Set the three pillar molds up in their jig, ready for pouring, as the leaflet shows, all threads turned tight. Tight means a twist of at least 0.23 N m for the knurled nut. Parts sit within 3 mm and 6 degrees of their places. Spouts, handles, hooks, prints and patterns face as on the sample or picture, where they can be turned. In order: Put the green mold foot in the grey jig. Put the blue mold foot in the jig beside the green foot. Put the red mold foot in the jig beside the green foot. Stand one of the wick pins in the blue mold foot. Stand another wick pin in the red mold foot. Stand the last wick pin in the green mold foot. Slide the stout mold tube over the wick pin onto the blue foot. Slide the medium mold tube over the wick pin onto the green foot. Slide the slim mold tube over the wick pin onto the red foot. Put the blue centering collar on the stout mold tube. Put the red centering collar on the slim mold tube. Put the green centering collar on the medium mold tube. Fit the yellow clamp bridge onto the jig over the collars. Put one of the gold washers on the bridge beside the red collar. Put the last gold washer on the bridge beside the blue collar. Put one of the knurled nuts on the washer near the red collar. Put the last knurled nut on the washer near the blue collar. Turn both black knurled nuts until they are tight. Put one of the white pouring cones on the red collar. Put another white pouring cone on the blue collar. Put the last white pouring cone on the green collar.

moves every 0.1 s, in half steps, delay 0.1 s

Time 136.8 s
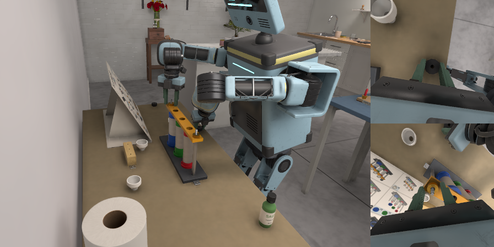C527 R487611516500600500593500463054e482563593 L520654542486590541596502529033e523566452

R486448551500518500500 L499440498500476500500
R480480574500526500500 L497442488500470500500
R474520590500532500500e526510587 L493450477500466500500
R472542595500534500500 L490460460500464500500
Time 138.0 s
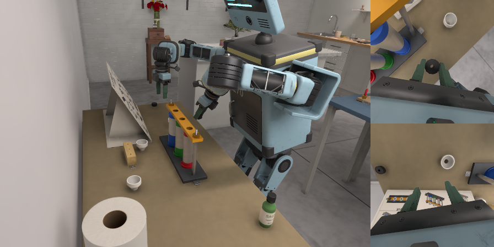C527 R471623567500600500552500415062e503572638 L516627518462589524555501584033e530551433

R473548592500534500500e552508544 L491472440500466500500
R474548594500532500500 L491472440500466500500
R472548595501532502500 L492470437500464500500
R474550594502534499500 L492474437499464498500
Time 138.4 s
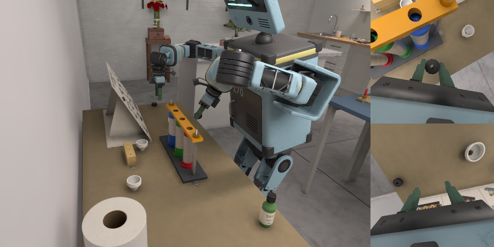C527 R465633587500600499529499404062e514573648 L515621504457589513531501595033e536546424

R473548592500534500500 L492470437498464501500
R475546592500532500500 L491470440498464501500
R477544586501530502500 L493472439500464500500
R481534567501524502500 L493472439500464500500
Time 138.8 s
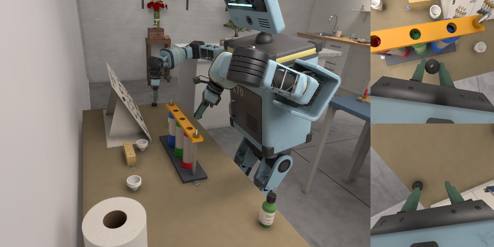C527 R459644608501600500504500400062e521575652 L513614490455589501504501600033e542543416

R486524544500518500500 L492472437500464500500e534478473
R493510523 L492470437500464500500
L495470438499464498500
R500498500 L495470438499464498500
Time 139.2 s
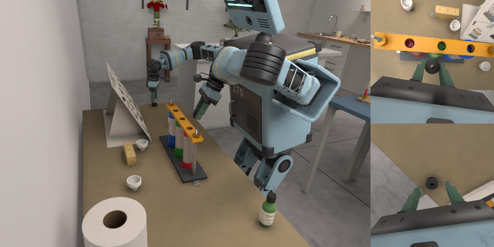C527 R456650618501600499491500400062e523576653 L512608477457590490476500597033e550539409

L493472439500464500500
L493472439498464501500
L495470438498464501500
L495470438500464500500
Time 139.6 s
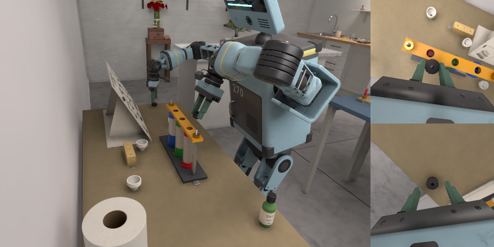C527 R456650618500600500491500400062e523575653 L511601463461590478451500587033e557537404

L496472440500464500500e532488483
L496480444500464500500
L497488453498466501500
L500504462497466499500
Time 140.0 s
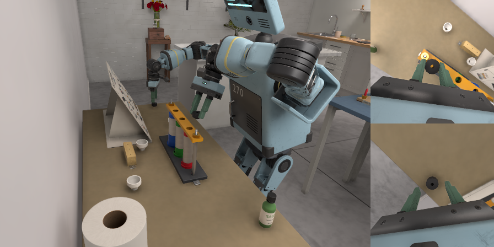C527 R456650618500600500491500400062e523575653 L511596450468590469429499571033e564535400

L499516474500468500500
L499522485500476500500
L501520493500484500500
L501512497500492500500
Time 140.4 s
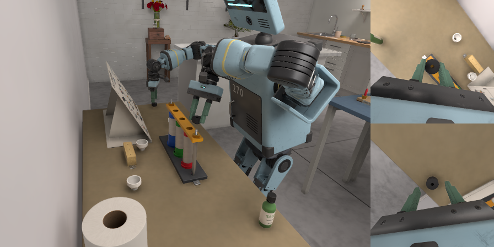C527 R456650618500600500491500400062e523575653 L511598444476590463415500553033e563536399

hold
hold
R500522500 L501510502
R500544500 L501520502
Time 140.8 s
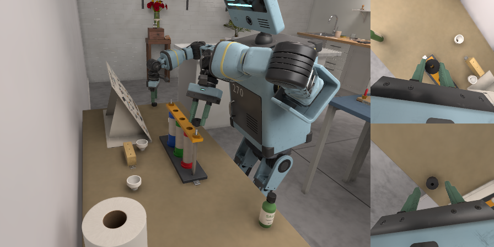C527 R456650618500600500491500400062e523575653 L511600443478590462413500550033e562537400

R500546500502500499500 L498522501
R499534498 L498518501
R499518498 L500518500
L501520502e496502502
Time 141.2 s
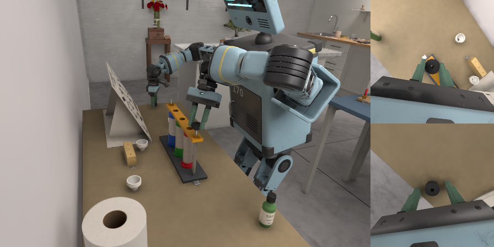C527 R456658618501600500491500400062e521577652 L511604444478590462413500550033e561539399

L500516500
L501512502
L501510502
hold
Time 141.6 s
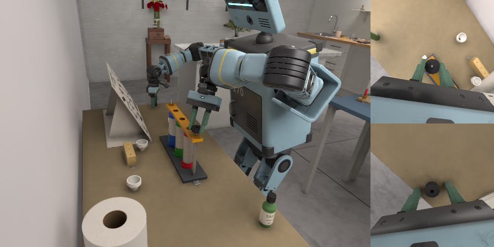C527 R456659618500600500491500400062e520577652 L511607443478589461413500550033e560539400

hold
R498500501500500500461 L501510502502500499514
hold
hold
hold
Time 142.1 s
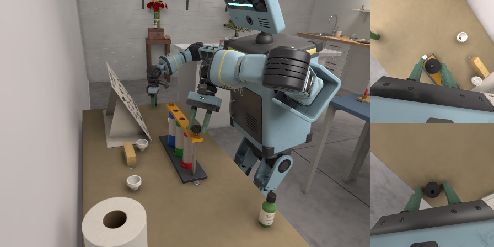C527 R456659618501600500491500400045e520577652 L511608444478590462413500550047e560540400

L500498500
hold
hold
R500500500
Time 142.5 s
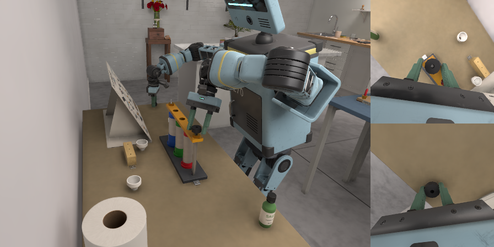C527 R456659618501600500491500400032e520577652 L511608444478590462413500550046e560540400

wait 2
R502480490500498500500 L500478500500500500516
R505462478500494500500 L500458500502500499500
R510456464500490500500 L503452501507496497500
R515460453500488500500 L504458503514492491500
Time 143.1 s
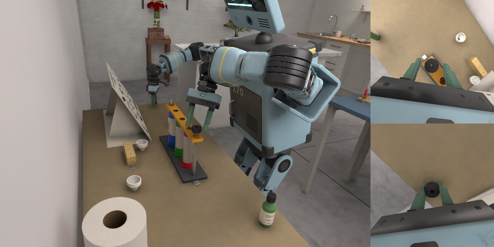C527 R456655616500600500493500400032e521577652 L511603444478590463413499550063e561538399

R517454434500484500500 L502462504519488489500
R522452421500480500500 L502468504525484488500
R525450413499478498500e475490485 L502482504527484487500
R526450410499478498500 L503496501527484487500
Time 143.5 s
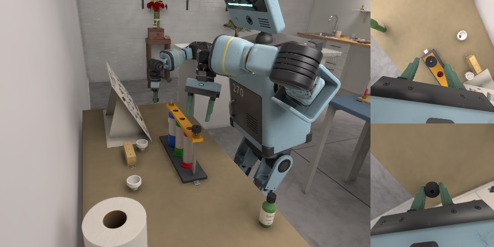C527 R460645603500600500505500400032e519576651 L511595445487596474409499542062e565537397

R524448411500476500500 L500510500526484490500
R526450410500476500500 L497520499524486491500
R526450410499478498500 L499522498521490492500
R524450411499478498500 L499516498514492496500
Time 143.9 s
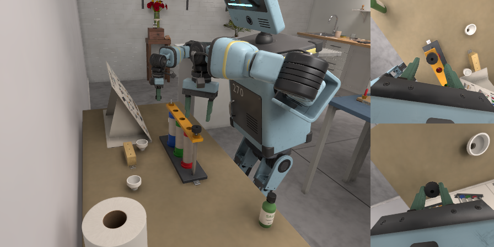C527 R466634583500600500522501403032e512574646 L512596445497600493405499531062e567542394

R524450411500478500500e450482455 L499508498
R525450413500476500500e449478449 L500504500502500499500e503496501
R527450412499476498500e450480442
R526448410499478498500e450478437
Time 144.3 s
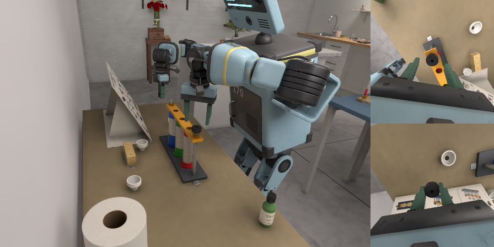C527 R473621562500600501541500409032e499569633 L512599444499600500404499528062e569544392

R526452410500478500500e452478432 L500502500
R524452411500476500500e456476430
R524446411498476501500
R525452413499478498500
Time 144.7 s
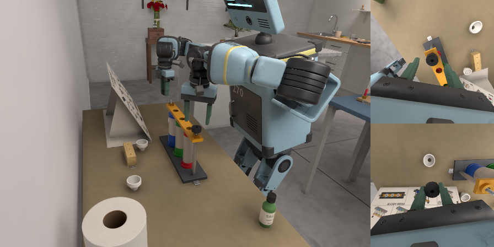C527 R478611545500600500554500416032e491565621 L511598444499600500404499528062e569544392

R525450413500478500500
R524456416500478500500
R521468424500480500500
R517484437498484501500
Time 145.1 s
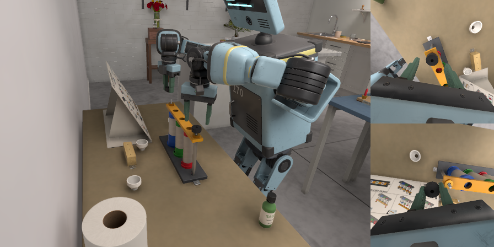C527 R484601526500600501568500426032e485560602 L511599444499600500404499528062e568544392

R512508459498490501500
R507524477499494498500e497502479
R502520490e498502492
R501506497
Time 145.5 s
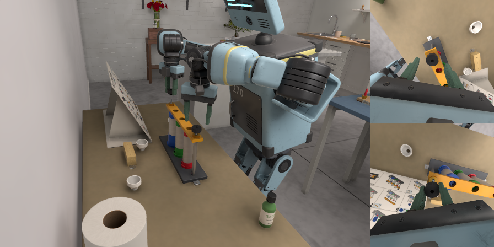C527 R487602516500600501574500433032e483559592 L512599444499600500404499528062e568544392

hold
hold
R500510500501500502500 L500522500
R499522503 L500544500
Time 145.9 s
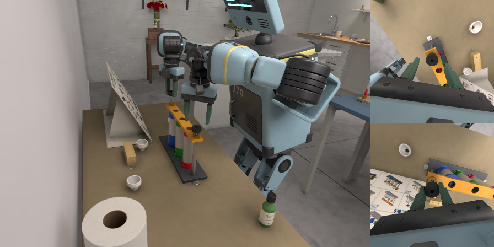C527 R487602516501600500574500433032e483559592 L511599444499600500404499528062e568544392

R500522500 L500546500
R500516500 L500532500
R500516500 L500516500
R500520500
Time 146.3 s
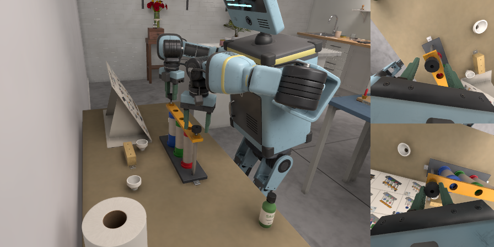C527 R487607516500600501574500433032e482561593 L511608444499600500404499528062e567548391

R500518500
R500514500
hold
hold
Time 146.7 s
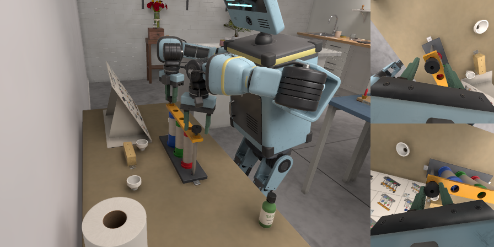C527 R487609516500600501574501433032e482563593 L511608444499600500404499528062e567548391

hold
hold
R500508500500544500500 L500500500500500500461
R500508500500590500500 L500500500500506500500
R500508500500608500500 L499500498500544500500
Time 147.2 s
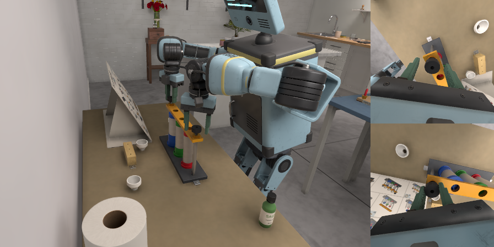C527 R487609516500600501565500424032e482562593 L512608444499600500404499528056e567548391

R500508500501610502500e503490501 L497500499500584500500e499506498
R500508500501608502500e503488501 L499500498500602500500
R500508500500610500500e501490502 L497500499501606502500
R500508500500610500500e500492500 L497500499500606500500
